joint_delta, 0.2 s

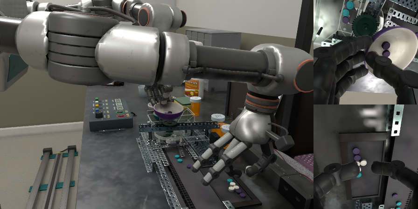R joints 84 46 -92 42 -89 91 -9, 647 -501 62, -13 -1 -99, -99 -9 13, 13, tips 0 -17 129, 23 102 129, 0 14 130, -23 102 129. L joints 98 -14 -103 53 -72 72 -10, 541 -216 145, 5 -19 -98, 26 -95 20, 0, tips 0 8 144, 23 -2 145, 0 -7 147, -23 -2 145. Torso joints 604. Camera 366 -923 381, 21 92 -32, 98 -22 0

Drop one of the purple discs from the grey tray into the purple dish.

R483487500489497478477499t500499500i500501500m500500500r500501500 L487446504412506508463500t500489495i500504498m500511495r500505498
